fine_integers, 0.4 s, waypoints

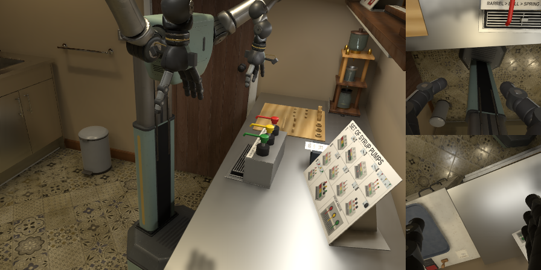R 449 -500 1320, 0 0 -100, 0 100 0, 126, tips 0 -75 145, 23 74 147, 0 74 147, -23 74 147. L 327 175 1190, -12 -2 -99, 16 -99 0, 69, tips 0 45 145, 23 -102 130, 0 -42 146, -23 -102 129. Base. Camera 974 -1141 1626, -51 74 -44, 82 58 3
44905,-50009,131985,-9,-31397,-30,12610,0,-7531,14509,2303,7363,14674,0,7363,14674,-2303,7363,14674,32724,17518,119021,31170,2434,-1926,6918,0,4457,14466,2303,-10205,12960,0,-4231,14615,-2303,-10230,12902,0,0,0

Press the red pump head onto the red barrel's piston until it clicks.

done
